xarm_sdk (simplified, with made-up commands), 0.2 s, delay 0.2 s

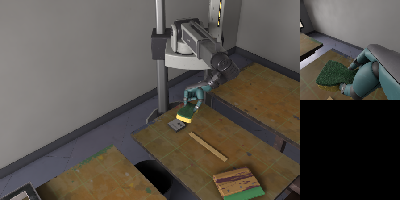R 707 19 1026, 59 -27 -76, -43 -90 -1, 10, tips 15 21 122, 16 60 122, 7 33 70, -8 29 64, -17 31 56. Camera 1698 13 1864, -77 -12 -62, -11 99 -5
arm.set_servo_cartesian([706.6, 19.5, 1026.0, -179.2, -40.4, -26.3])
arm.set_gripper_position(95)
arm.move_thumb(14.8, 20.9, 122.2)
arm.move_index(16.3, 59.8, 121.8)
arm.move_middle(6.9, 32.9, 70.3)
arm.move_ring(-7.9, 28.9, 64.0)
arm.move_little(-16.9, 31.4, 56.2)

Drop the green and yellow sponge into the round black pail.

arm.set_servo_cartesian([659.2, -71.8, 1018.0, -179.6, -40.7, -29.8])
arm.set_gripper_position(3)
arm.move_thumb(15.8, 37.9, 118.2)
arm.move_index(18.3, 46.8, 117.8)
arm.move_ring(-8.1, 29.2, 62.6)
arm.move_little(-16.4, 31.4, 56.9)
